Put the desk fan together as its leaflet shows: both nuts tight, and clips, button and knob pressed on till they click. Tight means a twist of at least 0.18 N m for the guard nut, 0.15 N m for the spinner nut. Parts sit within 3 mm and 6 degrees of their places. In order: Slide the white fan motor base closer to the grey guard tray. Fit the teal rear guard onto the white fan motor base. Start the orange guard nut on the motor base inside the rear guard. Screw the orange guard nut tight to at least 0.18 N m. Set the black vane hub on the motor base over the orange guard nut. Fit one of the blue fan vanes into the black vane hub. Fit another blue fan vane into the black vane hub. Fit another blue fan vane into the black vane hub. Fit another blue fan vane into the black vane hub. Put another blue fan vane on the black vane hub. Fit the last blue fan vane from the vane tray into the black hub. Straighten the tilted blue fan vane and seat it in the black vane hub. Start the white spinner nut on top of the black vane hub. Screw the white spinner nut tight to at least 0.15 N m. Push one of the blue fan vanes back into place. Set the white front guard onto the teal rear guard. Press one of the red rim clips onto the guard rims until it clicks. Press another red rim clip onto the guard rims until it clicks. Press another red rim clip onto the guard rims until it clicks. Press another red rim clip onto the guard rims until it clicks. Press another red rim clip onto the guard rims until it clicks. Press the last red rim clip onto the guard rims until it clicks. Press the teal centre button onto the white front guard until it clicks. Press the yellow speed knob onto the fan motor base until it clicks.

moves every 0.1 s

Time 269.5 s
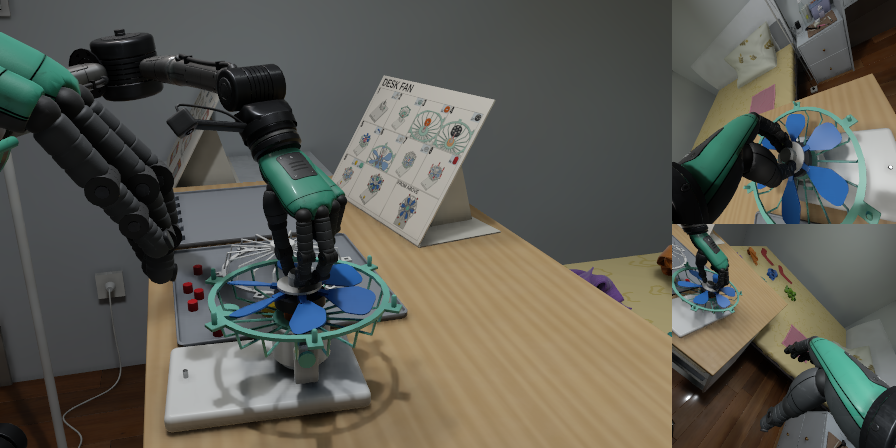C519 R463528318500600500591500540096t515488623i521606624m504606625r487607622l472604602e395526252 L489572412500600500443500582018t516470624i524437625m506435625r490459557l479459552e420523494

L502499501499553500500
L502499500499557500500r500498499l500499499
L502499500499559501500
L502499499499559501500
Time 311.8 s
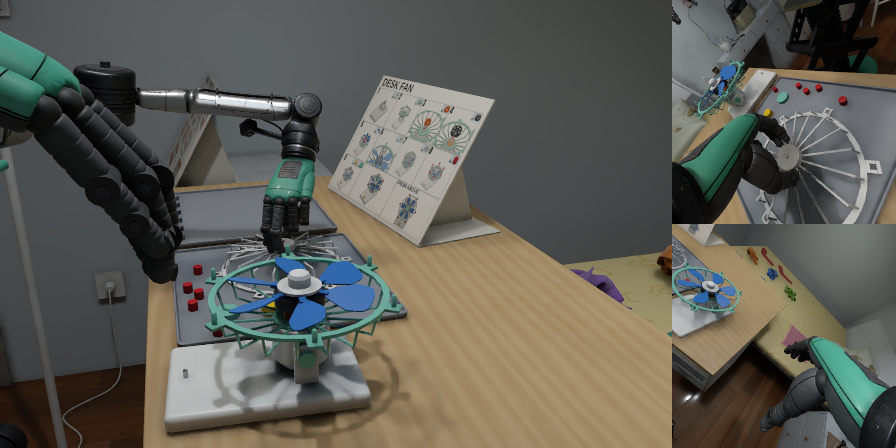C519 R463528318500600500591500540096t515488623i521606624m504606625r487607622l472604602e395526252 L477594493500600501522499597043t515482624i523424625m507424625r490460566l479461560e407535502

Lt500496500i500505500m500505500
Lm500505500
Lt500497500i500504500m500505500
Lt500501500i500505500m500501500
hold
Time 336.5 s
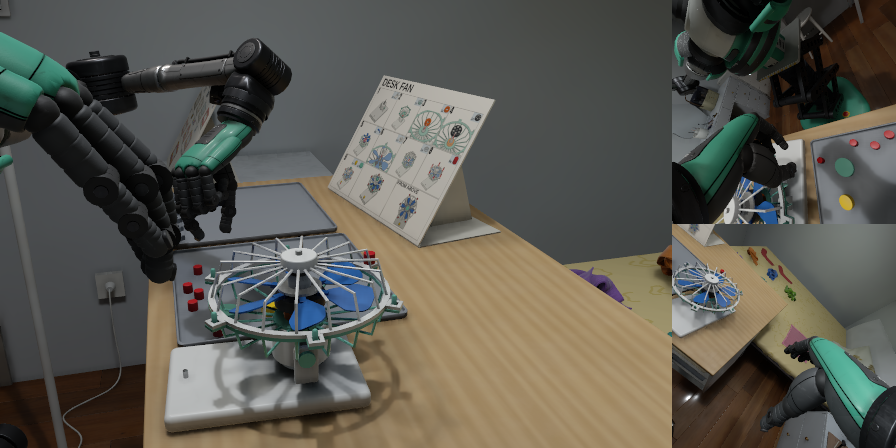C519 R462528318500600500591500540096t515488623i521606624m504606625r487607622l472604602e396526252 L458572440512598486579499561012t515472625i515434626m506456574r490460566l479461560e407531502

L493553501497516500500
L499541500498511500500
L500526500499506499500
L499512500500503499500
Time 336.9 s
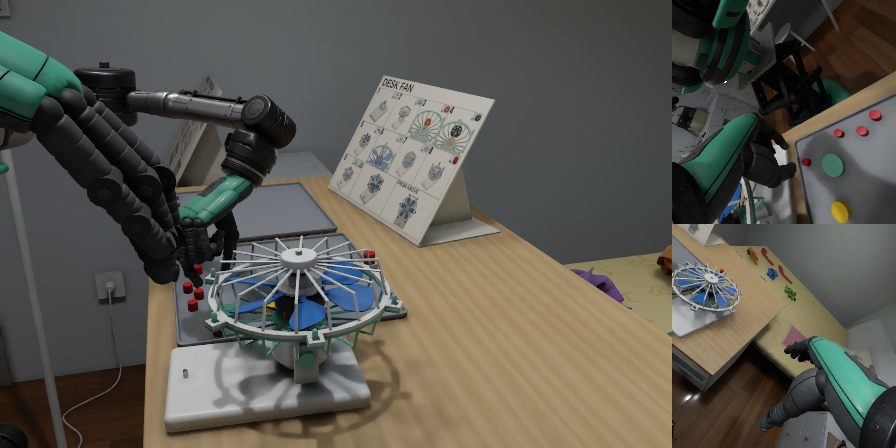C519 R463528318500600500591500540096t515488623i521606624m504606625r487607622l472604602e396526252 L458586440510598482587500550012t515472625i515434626m506456574r490460566l479461560e407535501

hold
hold
hold
L500508498e501498500
L501518497
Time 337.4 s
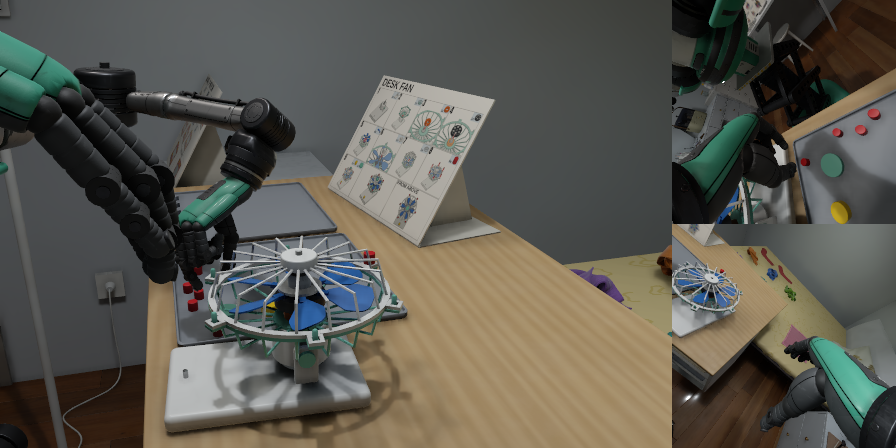C519 R463528318500600500591500540096t515488623i521606624m504606625r487607622l472604602e396526252 L457588440510598482587500549012t515472625i515434626m506456574r490460566l479461560e408535501

L502524495
L502525495
L502522496
L501517497
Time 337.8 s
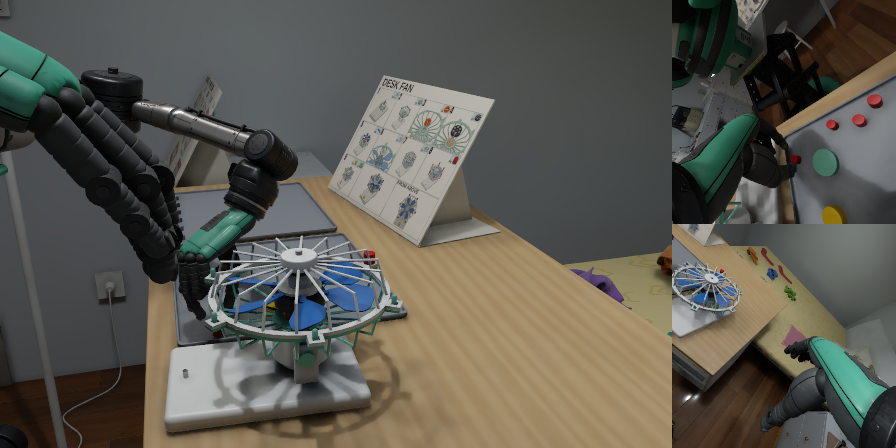C519 R463528318500600500591500540096t515488623i521606624m504606625r487607622l472604602e396526252 L458597439510598482587500549012t515472625i515434626m506456574r490460566l479461560e410538500

L501514497500500500500
L501512498
L501507499
hold
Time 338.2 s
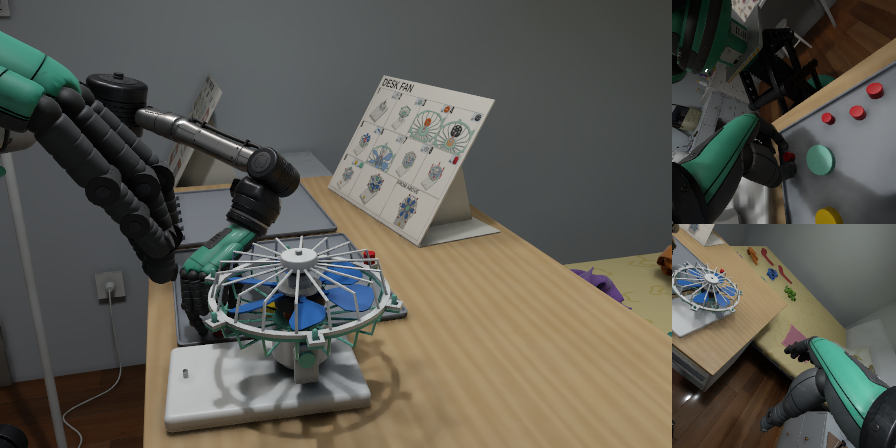C519 R463528318500600500591500540096t515488623i521606624m504606625r487607622l472604602e396526252 L459603438510598482587500549012t515472625i515434626m506456574r490460566l479461560e411539499

hold
Lt500497500i500504500
Lt500495500i500507500
Lt500495500
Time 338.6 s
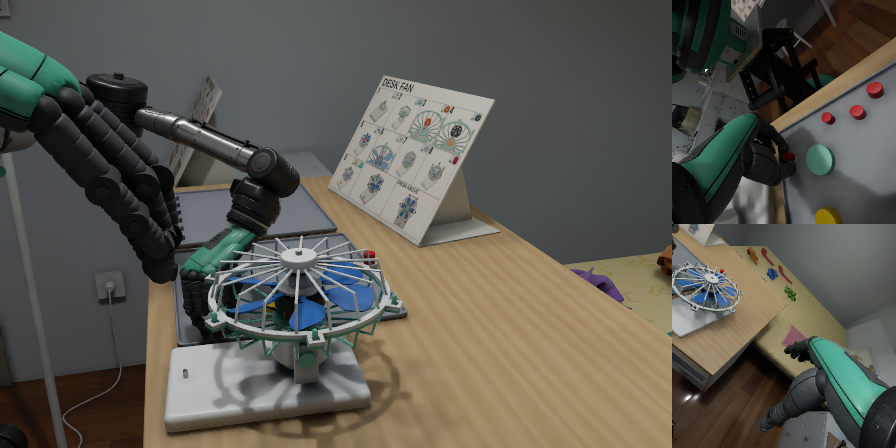C519 R463528318500600500591500540096t515488623i521606624m504606625r487607622l472604602e396526252 L459603438510598482587500549007t515469625i515438626m506456574r490460566l479461560e411539499

Lt500495500i501507500
Lt500495500i501507500
Lt500497499i501505498l500500499
Lt501492497i502509496m500501498r500500498l500500498
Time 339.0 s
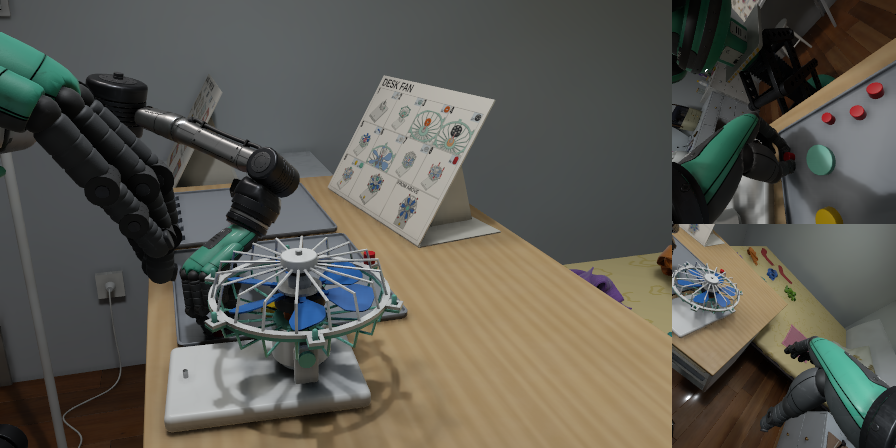C519 R463528318500600500591500540096t515488623i521606624m504606625r487607622l472604602e396526252 L459603437510598482587500549004t515468625i516441627m506456574r490460566l479461560e411539499

Lt501488496i502512495m501500497r500500497l501500497
Lt501487496
Lm500500497r500500497l501499497
Lt502487496m500500497r500500497
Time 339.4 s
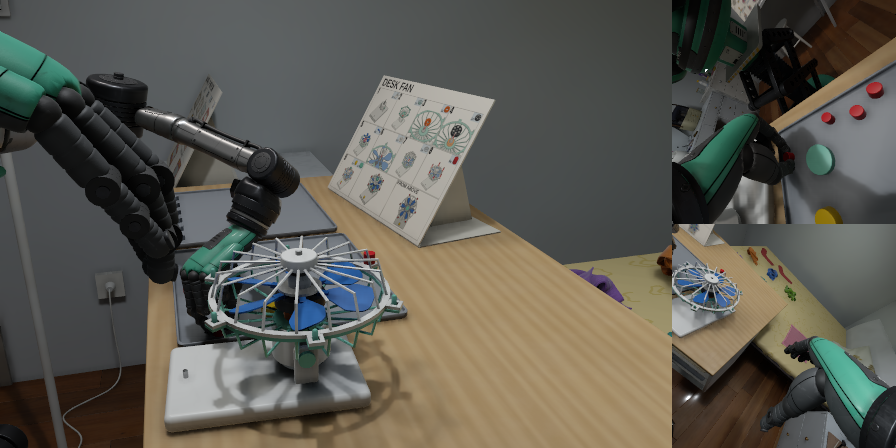C519 R463528318500600500591500540096t515488623i521606624m504606625r487607622l472604602e396526252 L459603438510598482587500549003t514467624i516442626m506456570r490460562l479461556e411539499

Lm500500497l500500498
Lt503488496m500500497r500500497l500500498
hold
L499496500m500500497r500500497l500499498
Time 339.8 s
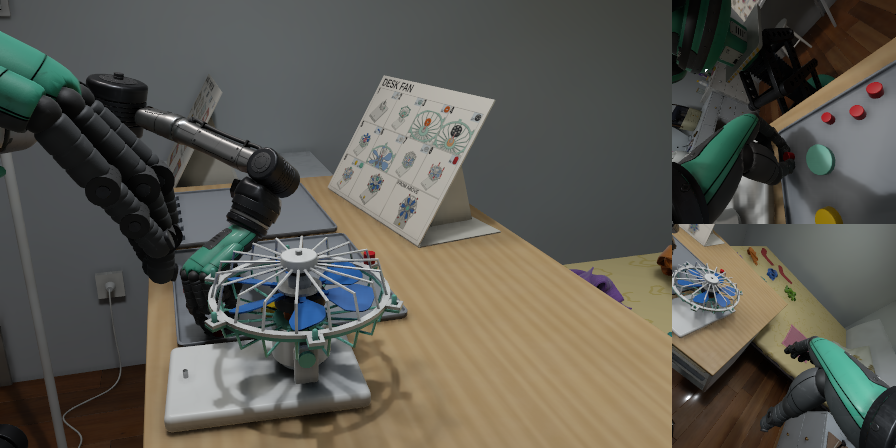C519 R463528318500600500591500540096t515488623i521606624m504606625r487607622l472604602e396526252 L459603438510598482587500549003t515467624i516442626m506456567r491460559l479460554e411539499

L497492502
L491488508500496500500
L484484515500491500500m500500497r499499499l500499498
L479475518500482499500
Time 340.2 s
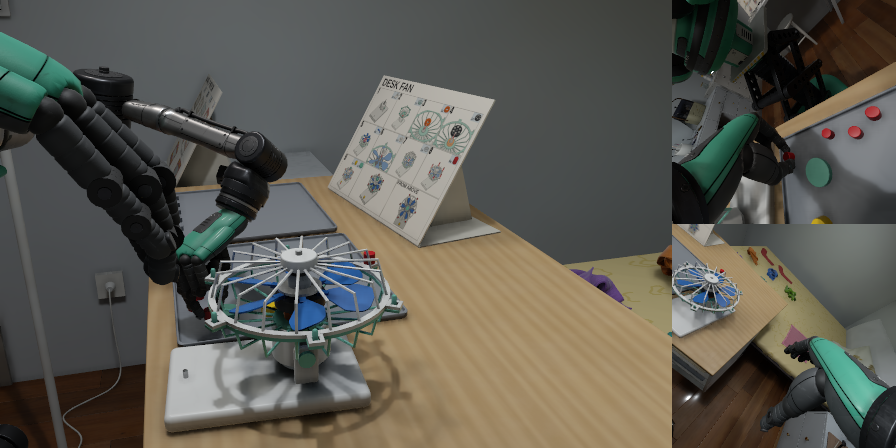C519 R463528317500600500591500540096t515488623i521606624m504606625r487607622l472604602e396526252 L455599441511598483584500554003t515467624i516442626m507456565r490460558l479459552e405537502

L478465516500475499500
L488454504500472500500m500499499r500499499
L501449489501472500500
L514456471501473500500
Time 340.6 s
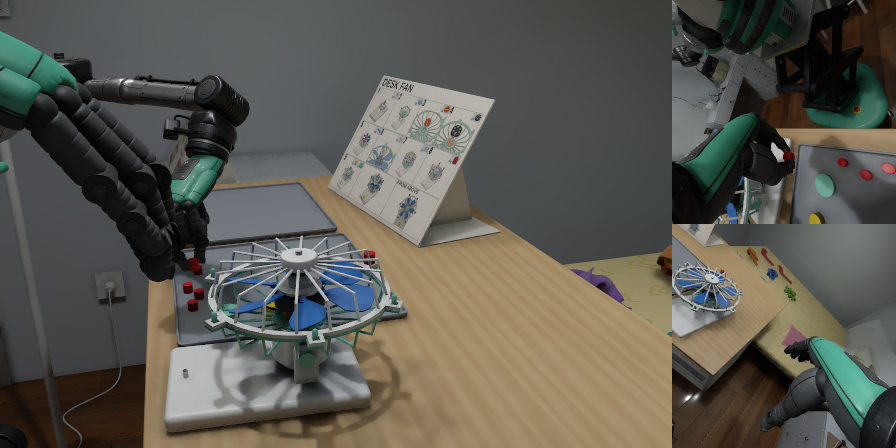C519 R462528318500600500591500540096t515488623i521606624m504606625r487607622l472604602e396526252 L452579441518598490554498584003t515467624i516442626m507455562r490459556l478459551e389532507

L522466458501473500500r500498499
L524475454500475500500
L522480456500478499500e530496494
L516491468500485499500
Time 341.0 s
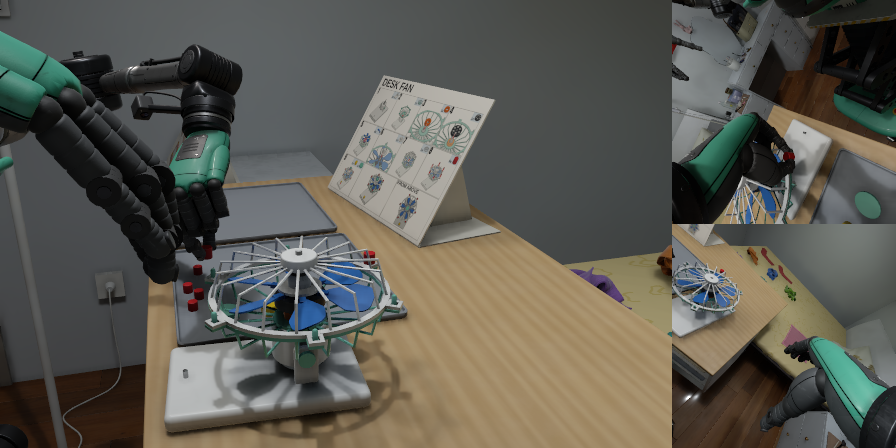C519 R463528318500600500591500540096t515488623i521606624m504606625r487607622l472604602e396526252 L460569424520598498523498597003t515467624i516442626m507455562r490457556l478459551e399531504

L510500481500491499500
L504505491
hold
hold
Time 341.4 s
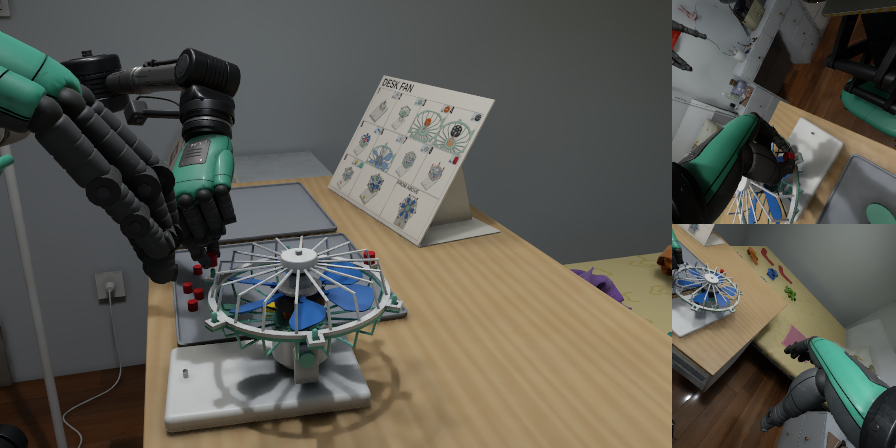C519 R463528318500600500591500540096t515488623i521606624m504606625r487607622l472604602e396526252 L462570420520598499518498598003t515467624i516442626m507455562r490457556l478459551e403531503

hold
L500500500500499500500
L501501500
L501502500
L500503500
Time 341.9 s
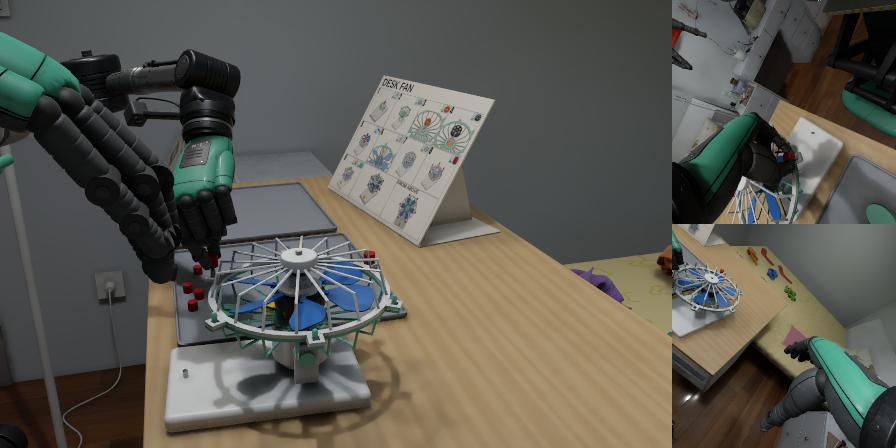C519 R463528318500600500591500540096t515488623i521606624m504606625r487607622l472604602e396526252 L462570420520598499517498599003t515467624i516442626m507455562r490457556l478459551e403531503

L500503500
hold
L500501500
L500501500
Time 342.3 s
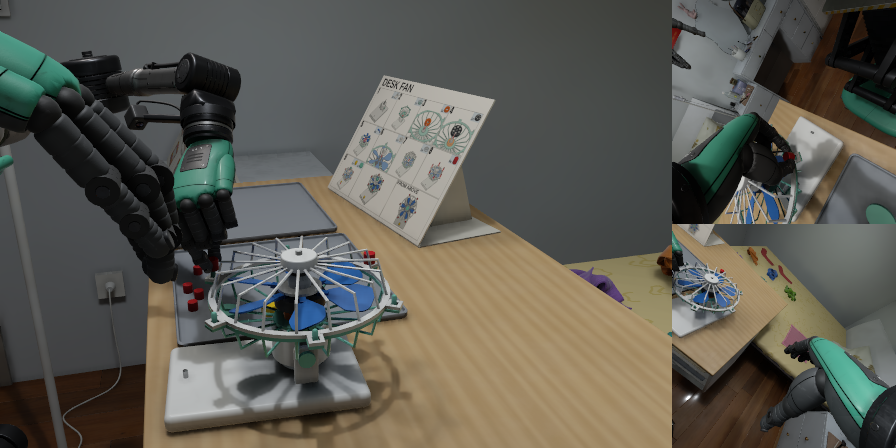C519 R463528318500600500591500540096t515488623i521606624m504606625r487607622l472604602e396526252 L462571420520598499517498599003t515467624i516442626m507455562r490457556l478459551e403531503

L499502500
hold
L500501500
L500502500
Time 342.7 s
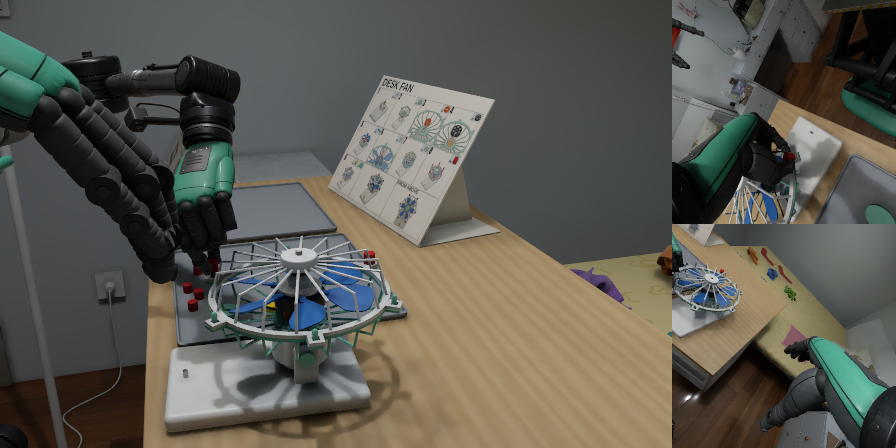C519 R463528318500600500591500540096t515488623i521606624m504606625r487607622l472604602e396526252 L462572420520598499517498599003t515467624i516442626m507455562r490457556l478459551e403531503

L500503500
L499503500
L500502500
L500502500
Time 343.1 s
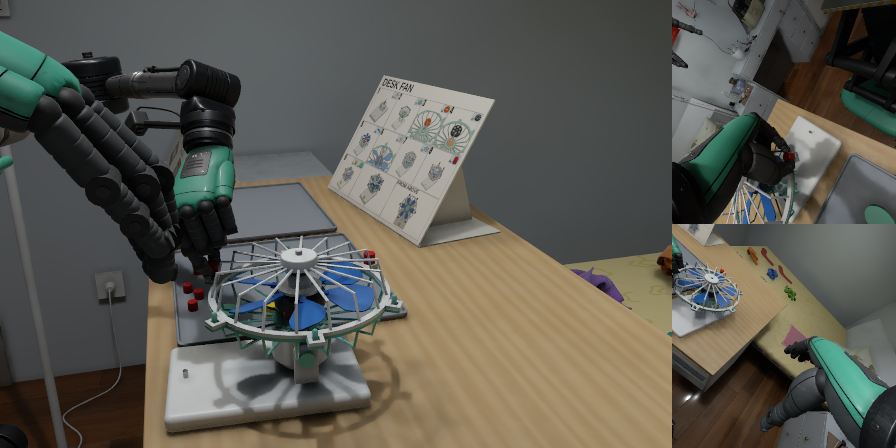C519 R463528318500600500591500540096t515488623i521606624m504606625r487607622l472604602e396526252 L462573420520598499517498599003t515467624i516442626m507455562r490457556l478459551e403532503

L500502500t503488497
hold
L500500500
L500499500
